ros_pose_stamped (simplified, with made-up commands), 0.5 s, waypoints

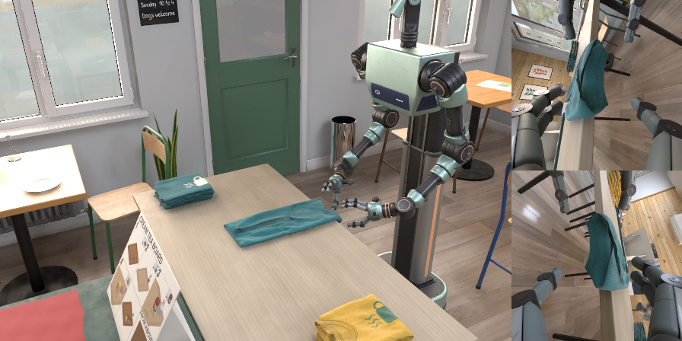R 352 -67 -2, 73 63 -26, 34 -1 94, 99, tips 0 -59 146, 12 58 147, -12 58 147. L 356 71 -2, 71 -66 -26, -34 1 -94, 100, tips 0 59 145, 12 -58 147, -12 -58 147. Base. Camera 1409 1453 1035, -38 -82 -43, -90 44 -4
right_pose: {position: {x: 0.3524, y: -0.0670, z: -0.0024}, orientation: {x: 0.412, y: 0.679, z: 0.578, w: 0.189}}
right_gripper: {position: 0.0994}
right_thumb: {thumb_x: 0.0000, thumb_y: -0.0587, thumb_z: 0.1456}
right_index: {index_x: 0.0115, index_y: 0.0576, index_z: 0.1469}
right_middle: {middle_x: -0.0115, middle_y: 0.0579, middle_z: 0.1469}
left_pose: {position: {x: 0.3558, y: 0.0711, z: -0.0021}, orientation: {x: -0.398, y: 0.687, z: -0.582, w: 0.177}}
left_gripper: {position: 0.0997}
left_thumb: {thumb_x: 0.0000, thumb_y: 0.0591, thumb_z: 0.1454}
left_index: {index_x: 0.0115, index_y: -0.0576, index_z: 0.1466}
left_middle: {middle_x: -0.0115, middle_y: -0.0579, middle_z: 0.1467}
base: {forward: 0.0000, left: 0.0000, turn_left: 0.000}

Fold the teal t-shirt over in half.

right_pose: {position: {x: 0.4142, y: -0.0712, z: -0.0025}, orientation: {x: 0.412, y: 0.679, z: 0.578, w: 0.188}}
right_gripper: {position: 0.0999}
right_thumb: {thumb_x: 0.0000, thumb_y: -0.0596, thumb_z: 0.1457}
right_index: {index_x: 0.0115, index_y: 0.0579, index_z: 0.1469}
right_middle: {middle_x: -0.0115, middle_y: 0.0582, middle_z: 0.1469}
left_pose: {position: {x: 0.4174, y: 0.0719, z: -0.0028}, orientation: {x: -0.399, y: 0.687, z: -0.581, w: 0.177}}
left_gripper: {position: 0.1001}
left_thumb: {thumb_x: 0.0000, thumb_y: 0.0593, thumb_z: 0.1454}
left_index: {index_x: 0.0115, index_y: -0.0580, index_z: 0.1465}
left_middle: {middle_x: -0.0115, middle_y: -0.0582, middle_z: 0.1467}
